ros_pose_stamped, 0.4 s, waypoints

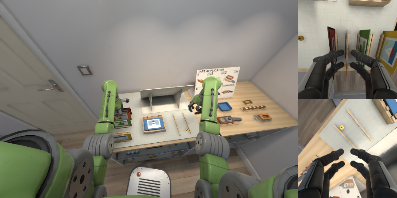R 541 -271 176, 0 0 -100, 46 89 0, 15, tips 18 -16 147, 18 15 146, -18 15 146, -18 -15 146. L 474 277 138, -5 -1 -100, -97 -25 6, 15, tips 19 16 146, 18 -16 146, -18 -16 146, -18 15 146. Base. Head 7 51. Camera 110 9 784, 63 8 -77, 12 -99 0
right_pose: {position: {x: 0.5409, y: -0.2708, z: 0.1756}, orientation: {x: -0.239, y: -0.971, z: -0.001, w: 0.002}}
right_gripper: {position: 0.0150}
right_thumb: {thumb_x: 0.0184, thumb_y: -0.0155, thumb_z: 0.1466}
right_index: {index_x: 0.0184, index_y: 0.0155, index_z: 0.1462}
right_middle: {middle_x: -0.0184, middle_y: 0.0151, middle_z: 0.1462}
right_ring: {ring_x: -0.0184, ring_y: -0.0151, ring_z: 0.1464}
left_pose: {position: {x: 0.4744, y: 0.2774, z: 0.1376}, orientation: {x: 0.791, y: -0.611, z: -0.018, w: 0.022}}
left_gripper: {position: 0.0154}
left_thumb: {thumb_x: 0.0186, thumb_y: 0.0155, thumb_z: 0.1465}
left_index: {index_x: 0.0184, index_y: -0.0158, index_z: 0.1462}
left_middle: {middle_x: -0.0184, middle_y: -0.0158, middle_z: 0.1464}
left_ring: {ring_x: -0.0184, ring_y: 0.0155, ring_z: 0.1460}
base: {forward: 0.0000, left: 0.0000, turn_left: 0.000}
head: {pan: 0.125, tilt: 0.882}

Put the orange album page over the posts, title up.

right_pose: {position: {x: 0.5405, y: -0.2710, z: 0.1758}, orientation: {x: -0.235, y: -0.972, z: -0.002, w: 0.001}}
right_gripper: {position: 0.0158}
right_thumb: {thumb_x: 0.0184, thumb_y: -0.0156, thumb_z: 0.1462}
right_index: {index_x: 0.0184, index_y: 0.0158, index_z: 0.1463}
right_middle: {middle_x: -0.0184, middle_y: 0.0158, middle_z: 0.1462}
right_ring: {ring_x: -0.0184, ring_y: -0.0156, ring_z: 0.1461}
left_pose: {position: {x: 0.4747, y: 0.2773, z: 0.1206}, orientation: {x: 0.793, y: -0.609, z: -0.014, w: 0.024}}
left_gripper: {position: 0.0159}
left_thumb: {thumb_x: 0.0186, thumb_y: 0.0163, thumb_z: 0.1464}
left_index: {index_x: 0.0184, index_y: -0.0161, index_z: 0.1463}
left_middle: {middle_x: -0.0184, middle_y: -0.0161, middle_z: 0.1465}
left_ring: {ring_x: -0.0184, ring_y: 0.0160, ring_z: 0.1462}
base: {forward: 0.0003, left: -0.0004, turn_left: 0.000}
